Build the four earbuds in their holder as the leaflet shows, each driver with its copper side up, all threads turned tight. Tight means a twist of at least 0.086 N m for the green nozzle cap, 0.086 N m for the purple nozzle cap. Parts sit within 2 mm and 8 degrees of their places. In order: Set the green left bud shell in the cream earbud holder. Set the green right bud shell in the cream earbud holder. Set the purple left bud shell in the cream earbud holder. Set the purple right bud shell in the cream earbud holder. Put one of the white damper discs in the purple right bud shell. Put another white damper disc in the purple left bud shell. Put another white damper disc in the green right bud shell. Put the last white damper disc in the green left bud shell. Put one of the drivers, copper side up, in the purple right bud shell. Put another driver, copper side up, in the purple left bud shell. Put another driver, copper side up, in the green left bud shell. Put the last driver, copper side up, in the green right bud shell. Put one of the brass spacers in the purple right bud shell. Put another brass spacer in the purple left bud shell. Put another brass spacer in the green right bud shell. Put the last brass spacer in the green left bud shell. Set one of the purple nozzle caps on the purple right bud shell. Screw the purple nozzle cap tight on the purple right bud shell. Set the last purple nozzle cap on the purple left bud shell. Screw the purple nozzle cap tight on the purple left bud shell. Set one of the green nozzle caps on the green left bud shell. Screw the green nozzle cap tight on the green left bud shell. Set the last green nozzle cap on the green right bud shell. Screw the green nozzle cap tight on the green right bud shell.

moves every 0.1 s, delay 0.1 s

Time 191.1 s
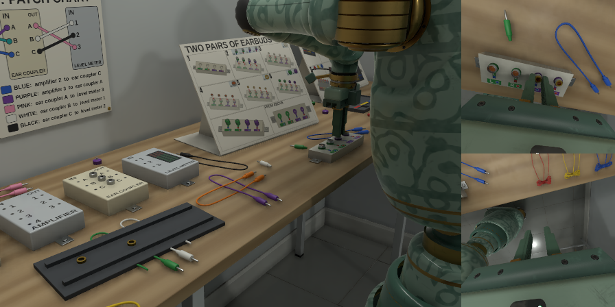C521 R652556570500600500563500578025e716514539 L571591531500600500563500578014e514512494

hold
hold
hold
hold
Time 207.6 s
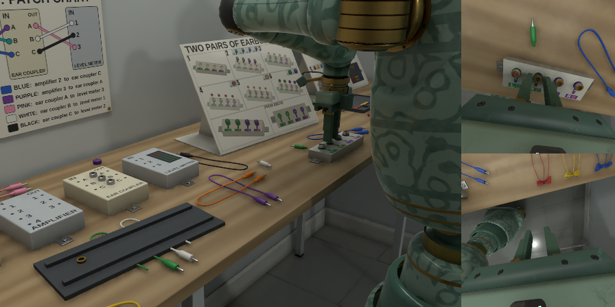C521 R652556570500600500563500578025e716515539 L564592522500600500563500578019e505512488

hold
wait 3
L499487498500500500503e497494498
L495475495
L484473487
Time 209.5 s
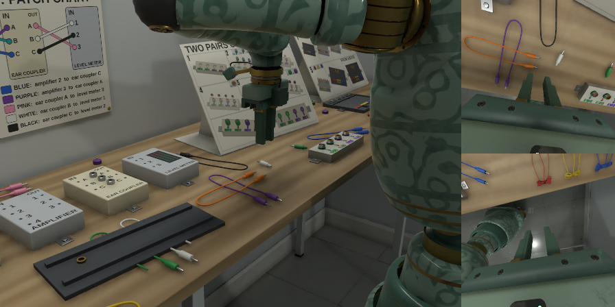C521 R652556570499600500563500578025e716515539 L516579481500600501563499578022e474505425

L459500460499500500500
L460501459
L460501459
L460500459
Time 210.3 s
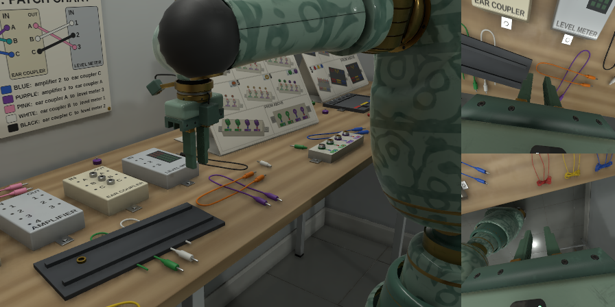C521 R652556570499600500563500578025e716515539 L482579447500600501563499578022e492513376

L464500456499500500500e522509480
L464501455e518507485
L465501454e516507488
L466500454e513507491
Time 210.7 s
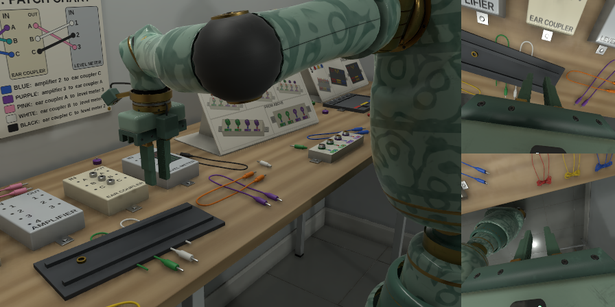C521 R652556570499600500563500578025e716515539 L465579429501600501563499577022e502517366

L467501454e509505494
L467505454e505504497
L468510456e501504500
L473517464e497504503
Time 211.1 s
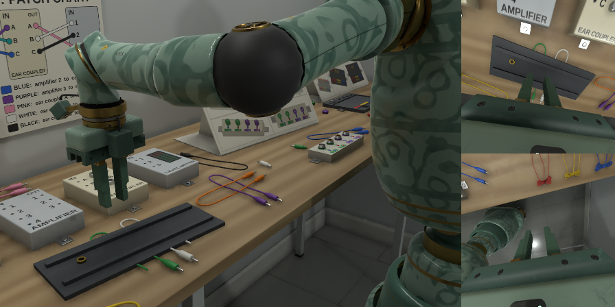C521 R652556570500600500563500578025e716515539 L451580410501600501563499577022e506520363

L481524473e496505504
L490526484e496506504
L496523493
L499513498
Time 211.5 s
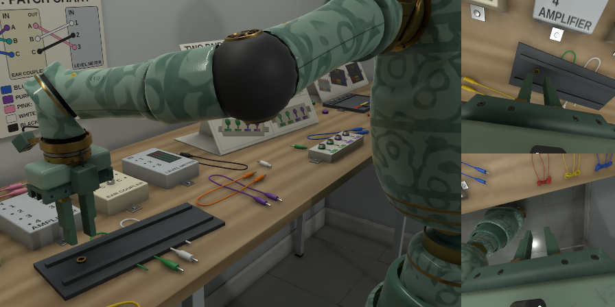C521 R652556570500600500563500578025e716515539 L442590398501600501563499578022e505522365

L500504499
hold
hold
hold
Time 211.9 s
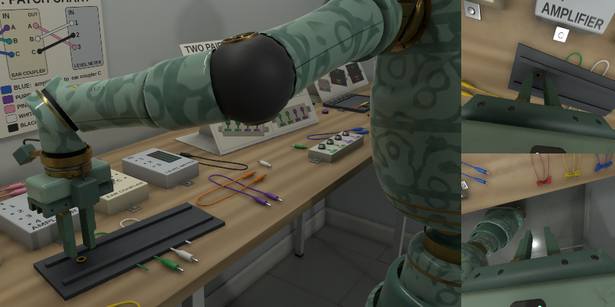C521 R652556570500600500563500578025e716515539 L442593398500600500563500578022e505522365

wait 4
L500505500500500500497
L499510500500500500496
L499509500
L500506500
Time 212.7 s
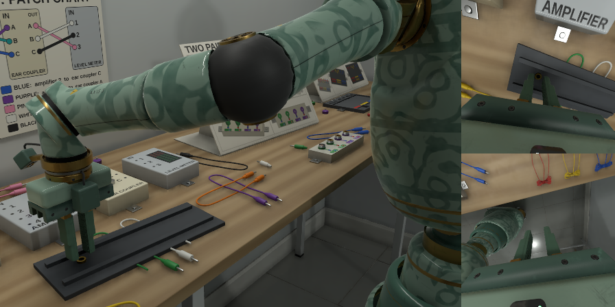C521 R652556570500600500563500578025e716515539 L441595398500600500563500578018e504522366

L501503500
hold
hold
L500500500500500500497
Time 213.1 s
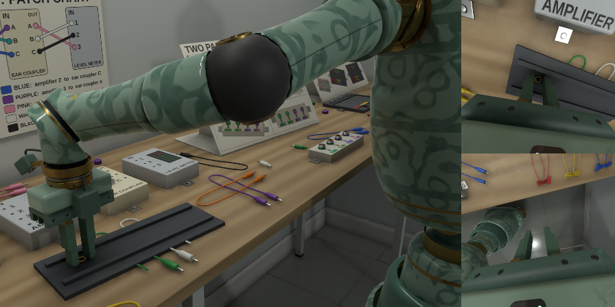C521 R652556570500600500563500578025e716515539 L441597398500600500563500578018e504522366

L500500500500500500496
hold
L500500499500500500497
hold
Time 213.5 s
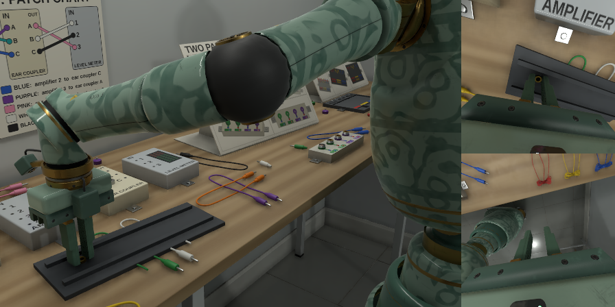C521 R652556570500600500563500578025e716515539 L441597398500600500563500578014e504522366

L500499500500500500496
L501499500500500500509
hold
L500500500
hold
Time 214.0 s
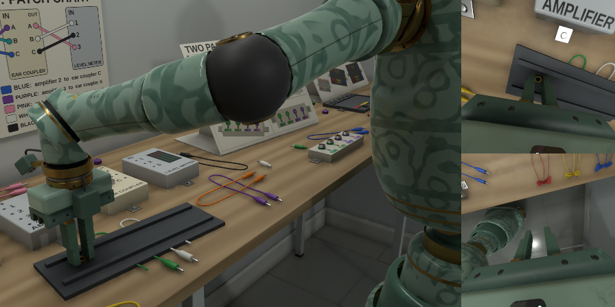C521 R652556570500600500563500578025e716515539 L441597398500600500563500578014e504522366

hold
hold
L500487500
L501475501e505500496
L506468508500501500500e506499495
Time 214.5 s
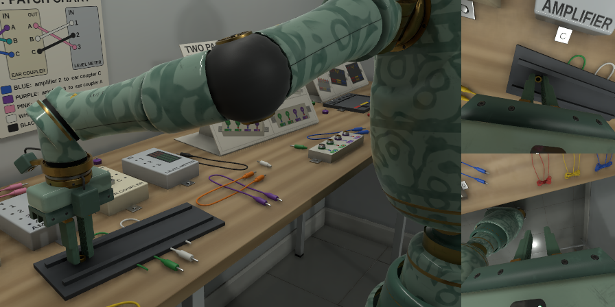C521 R651556570500600500563500578025e716515539 L441595398500600500563500578014e504522366

L512466516500502499500e504496496
L521473527500502499500
L527482537500502499500
L531491542500503499500e497494501
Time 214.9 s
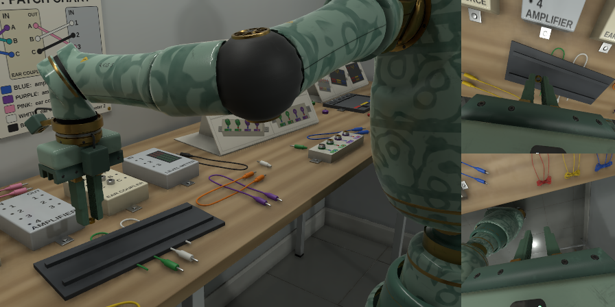C521 R652556570500600500563500578025e716515539 L447582405499600500565500576014e507521363

L532496544e494498504
L532499543500502500500
L533500543500503500500
L534500543501503499500
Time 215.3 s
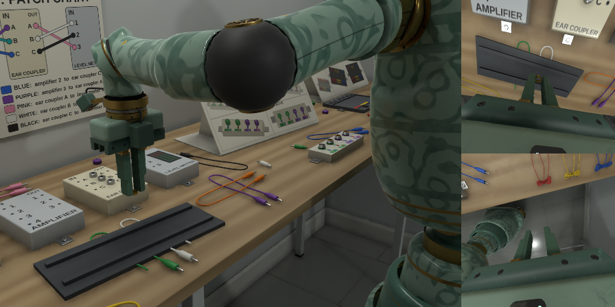C521 R652556570500600500563500578025e716515539 L460579423499600499567501574014e504518365

L535499542501502499500e482494516
L536499541501502499500e480495519
L536500540501502500500e478494523
L537500540501503500500
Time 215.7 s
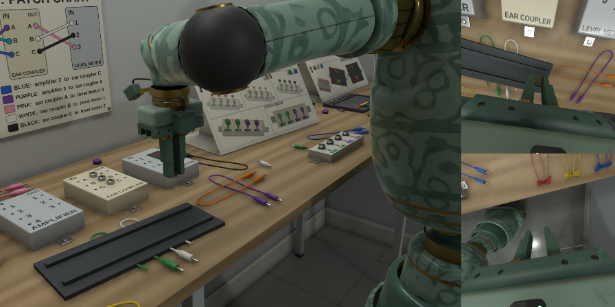C521 R652556570500600500563500578025e716515539 L476579441500600500570501572014e496515372

L538500540
L539500539500502499500
L539499538500503499500
L540499537501503499500e476488552
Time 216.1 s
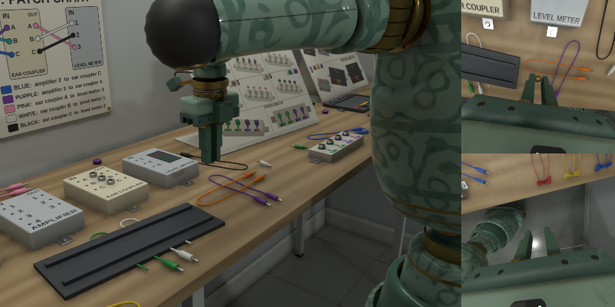C521 R652556570500600500563500578025e716515539 L492580457499600499572501569014e485511387

L540500537501502500500
L540500537501502500500
L541500537501503499500
L541499536
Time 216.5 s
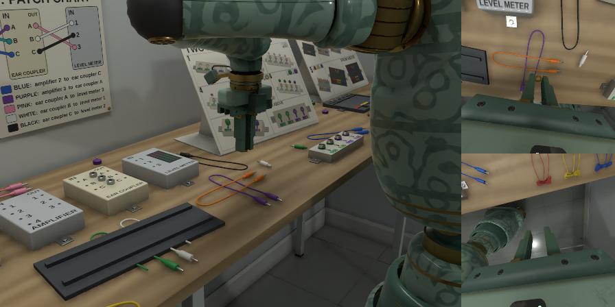C521 R652556570500600500563500578025e716515539 L509580473499600499575501566014e476506412

L542499535501502499500
L542499535501503499500
L541500535
L541500536501502500500
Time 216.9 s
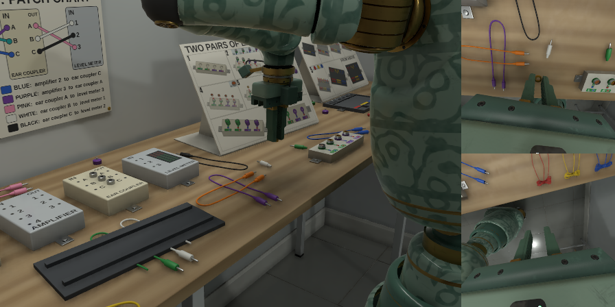C521 R652556570500600500563500578025e716515539 L527579488500600500577501563014e476503442

L542500535501503500500
L542502535
L540506534500502499500
L534511529500502499500
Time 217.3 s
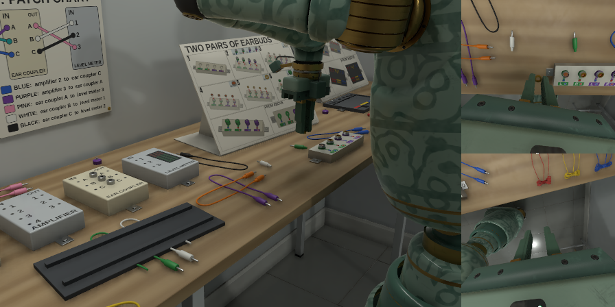C521 R652556570500600500563500578025e716515539 L545580503499600500579501561014e487502468

L527516522501502500500
L516520513
L507521505
L502513501
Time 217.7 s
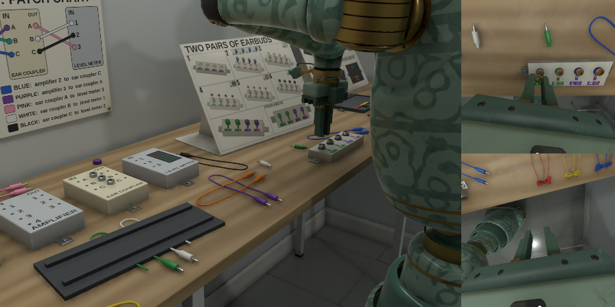C521 R652556570500600500563500578025e716515539 L557587513499600499581501559014e497507481

hold
hold
hold
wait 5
L500501499
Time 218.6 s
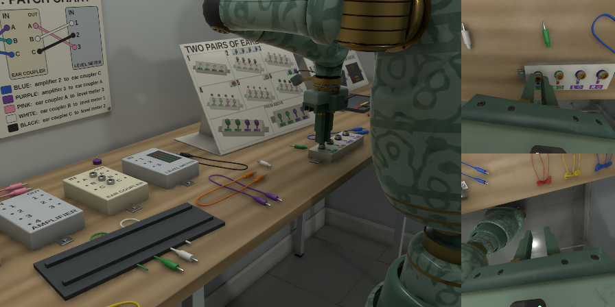C521 R652556570500600500563500578025e716515539 L557590513500600500581500559014e497510481

L500502499
L500503500
L500504500
hold
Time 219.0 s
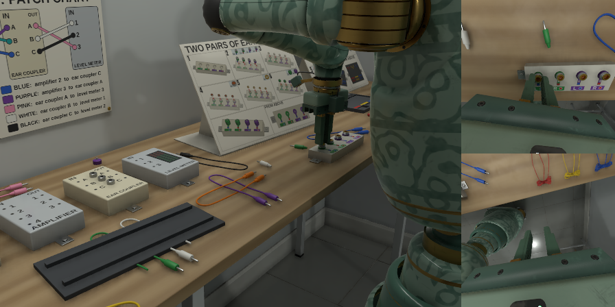C521 R652556570500600500563500578025e716515539 L557591513500600500581500559014e497511481

hold
hold
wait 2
L500500500500500500510
L500500500500500500505
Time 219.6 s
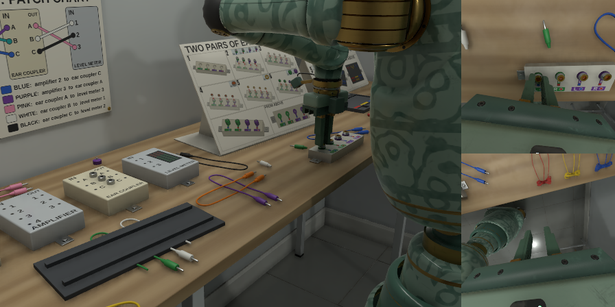C521 R652556570500600500563500578025e716515539 L557592513500600500581500559015e498511481

hold
L500499499
hold
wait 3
L498487500500499500513
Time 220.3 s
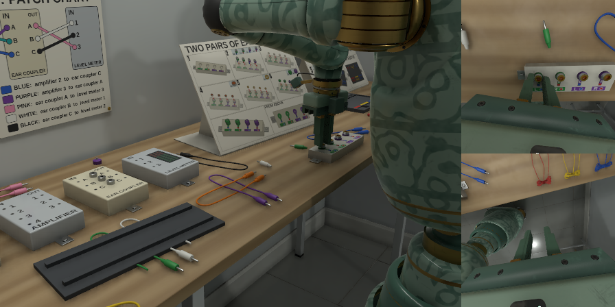C521 R652556570500600500563500578025e716515539 L557592513500600500581500559019e497511481

L493475499
L479474498501498501500
L464479497502496501500
L453486496502495501500e474493464
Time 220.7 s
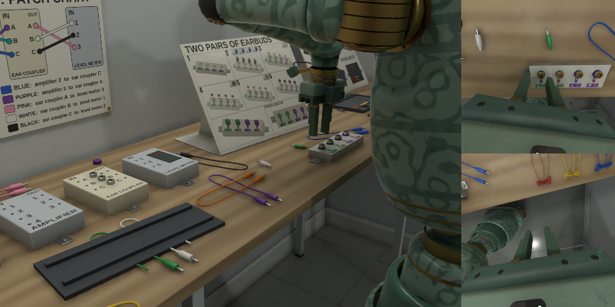C521 R652556570499600500563500578025e716515539 L553584513499600501580501561032e494505478

L447492495501495502500e474499461
L445497494501496502500
L445500495501496502500
L445500495501495502500
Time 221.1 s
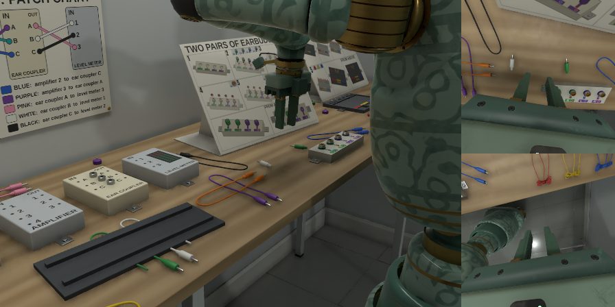C521 R652556570500600500563500578025e716515539 L531579511497600503575500566032e483503461

L445500494501495502500
L444500494502495502500
L445500495502495502500
L445500495501495502500
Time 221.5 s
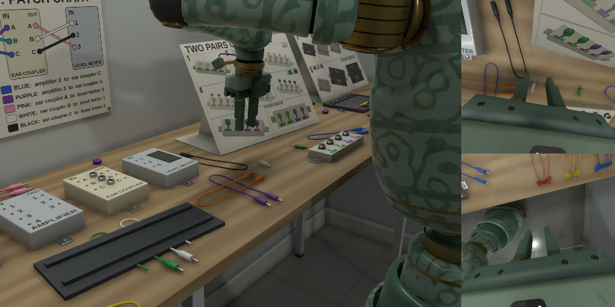C521 R652556570499600500563500578025e716515539 L506579510495600506570500571032e477505445

L445500495501495503500
L445500495501495503500
L445500495502496502500
L445500495502496502500
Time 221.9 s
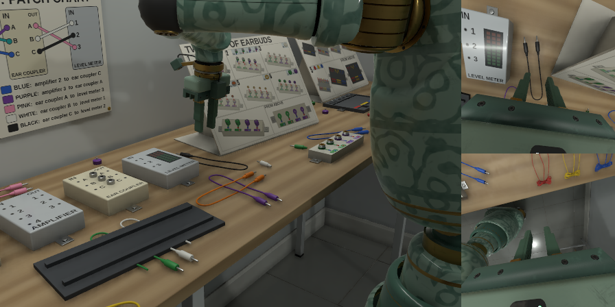C521 R652556570499600500563500578025e716515539 L482579508492599507565500576032e475507435

L445500495501495503500
L446499496501495503500
L446499496502495503500
L446500495502495503500
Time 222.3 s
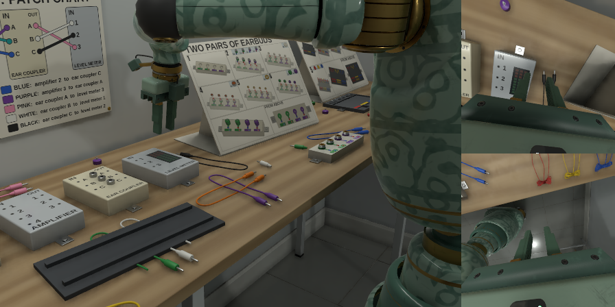C521 R652556570500600500563500578025e716515539 L457579506489599508559500581032e475509432

L445500496501495503500
L446503496501496503500
L448508497502496502500e504509525
L457516497501496503500
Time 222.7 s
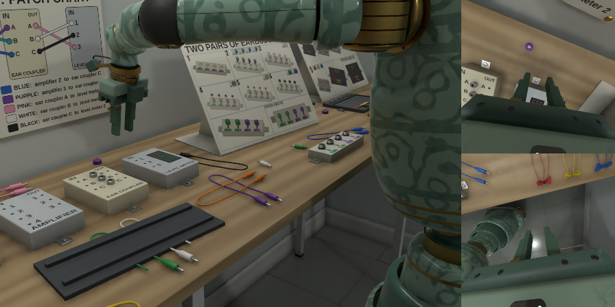C521 R652556570500600500563500578025e716515539 L433580504485598509553500585032e475512437

L469522499501496503500
L484525500
L495523501501499502500
L499514501
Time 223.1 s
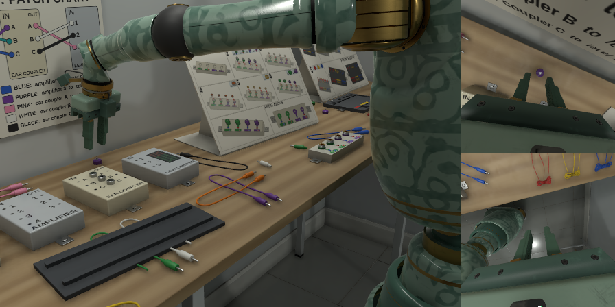C521 R651556570500600500563500578025e716515539 L419589503483598510549500587032e478519448

hold
hold
hold
hold
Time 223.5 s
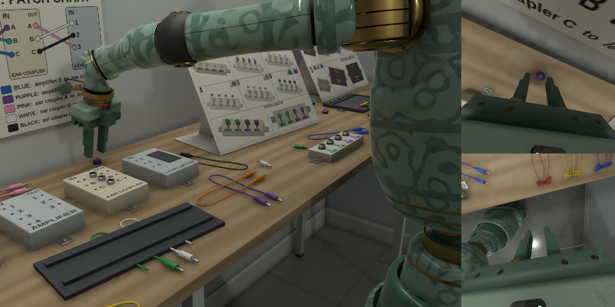C521 R652556570500600500563500578025e716515539 L418593504482598510549500587032e479521449

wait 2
L501502503
L502504506500500500496
L501503504
L500502501
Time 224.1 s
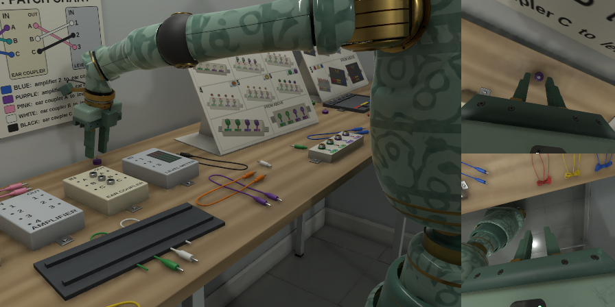C521 R652556570500600500563500578025e716515539 L419594505482598510549500587032e479522451

L500508500
L501515500
L500511500
L500503500
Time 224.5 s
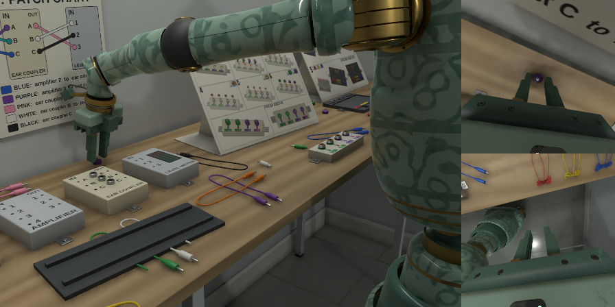C521 R652556570500600500563500578025e716515539 L419598505482598510549500587028e481525453

hold
hold
hold
L500500499500500500495
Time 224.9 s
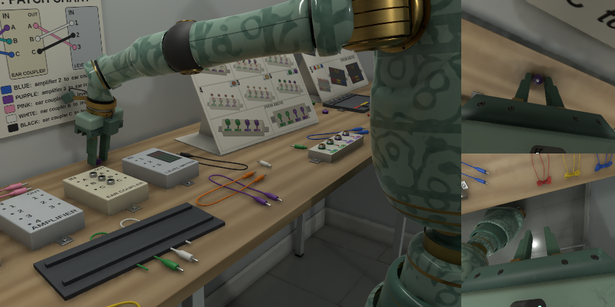C521 R652556570500600500563500578025e716515539 L419599505482598510548500587028e481525453

hold
hold
hold
L500499500500500500487
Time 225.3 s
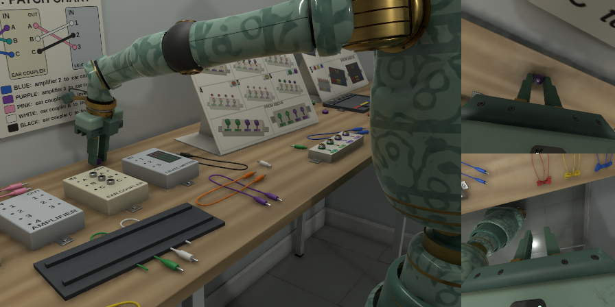C521 R652556570500600500563500578025e716515539 L419599505482598510548500587023e481525453

hold
hold
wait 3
L500487500
L501474500
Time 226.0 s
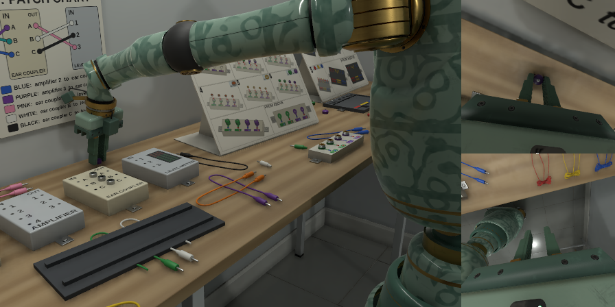C521 R652556570500600500563500578025e716515539 L419599505482598510548500587019e481525453

L508465500
L517463501e489473477
L531470502
L545480503
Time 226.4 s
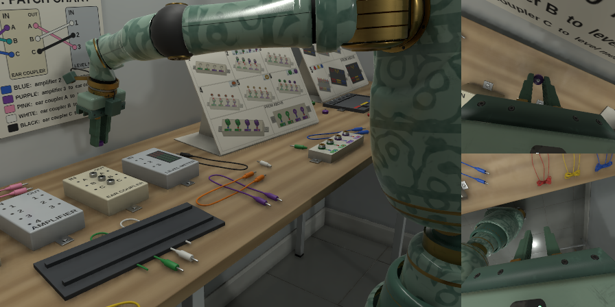C521 R651556570500600500563500578025e716515539 L422585506481598510549500587019e477516445

L552490503
L554496504
L554498504
L554500504
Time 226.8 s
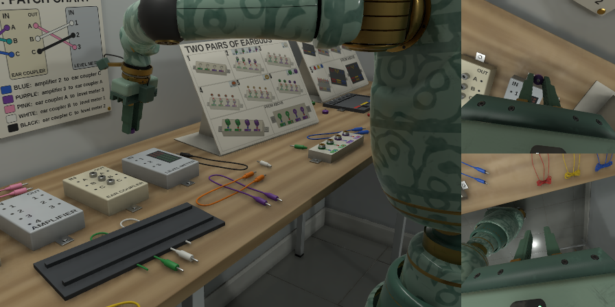C521 R652556570500600500563500578025e716515539 L443579507481598510549500587019e475509433

L554500505e500492501
L555500506
L555500507
L554500507
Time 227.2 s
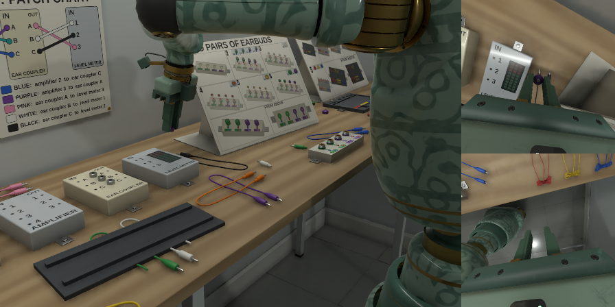C521 R652556570500600500563500578025e716515539 L467579508481598510549500587019e475507433

L554500508
L554500510
L553500511
L553499512
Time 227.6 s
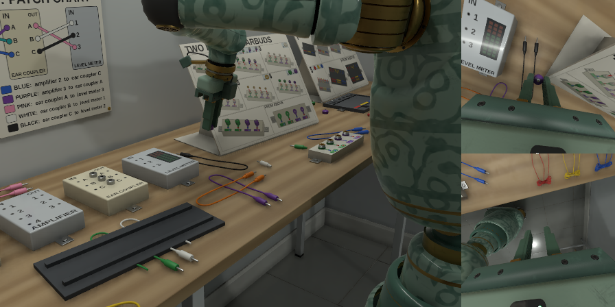C521 R652556570500600500563500578025e716515539 L490579512481598510548500587019e476505441

L553499513
L552499514501500500500
L552500515
L552500516
